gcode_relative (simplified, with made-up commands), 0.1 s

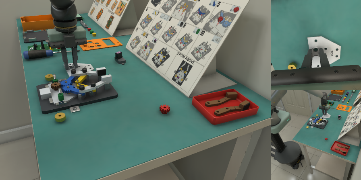R 530 336 19, 0 0 -100, 100 0 0, 18. Camera 410 -401 363, 38 77 -52, 90 -43 3

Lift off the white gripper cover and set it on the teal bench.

G91 G1 X0.0 Y0.0 Z0.0 A0.0 B0.0 C0.0 S28.3
